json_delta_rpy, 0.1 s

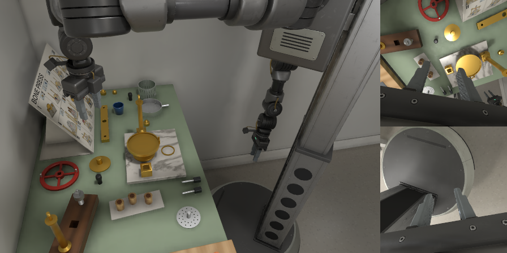R 84 -172 522, 3 23 -97, 47 -86 -19, 40. L 517 419 1061, 1 0 -100, 3 -100 0, 50. Base. Camera 14 879 1572, 29 -69 -66, -90 -43 6

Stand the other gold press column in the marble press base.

{"left": {"position": {"x": -3.8, "y": 23.4, "z": -0.9}, "rotation": {"roll": -0.1, "pitch": 0.0, "yaw": -0.4}}}
